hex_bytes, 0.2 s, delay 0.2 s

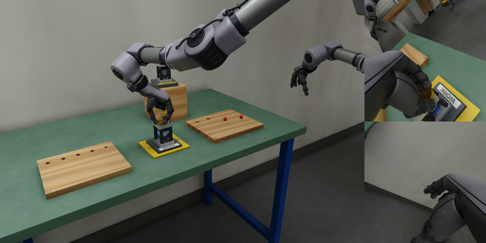R 570 420 1343, 20 98 10, -17 -7 98, 96, tips 15 -12 123, 26 105 124, 5 106 125, -16 106 122, -40 102 103. L -89 393 929, 0 100 0, -97 0 -24, 20, tips 15 -29 125, 22 -64 126, 5 -64 126, -12 -43 56, -28 -41 51. Base. Camera 1365, -1 40 92, 100 3 0

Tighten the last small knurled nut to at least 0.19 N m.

8008008008008008000008008008008008008008008008008008008008008008007F97F88007FC8015E1BAB8088318038017D07FF8007DA7FF800800800800800800800800800
